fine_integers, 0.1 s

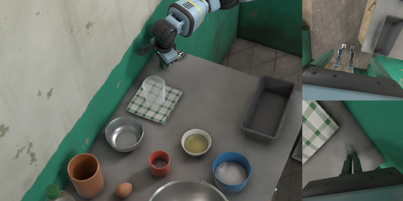R 449 -679 14, -7 -10 -99, -47 -87 12, 7. L 430 -32 279, 0 0 -100, 0 -100 0, 110. Camera 1504 -47 1501, -48 -33 -81, -46 88 -8
44906,-67900,1367,29308,-7427,-632,684,43004,-3229,27942,31414,18,-3,11000

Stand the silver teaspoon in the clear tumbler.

44768,-68049,1130,29252,-7436,-776,0,43054,-3327,27948,31422,18,-3,11000
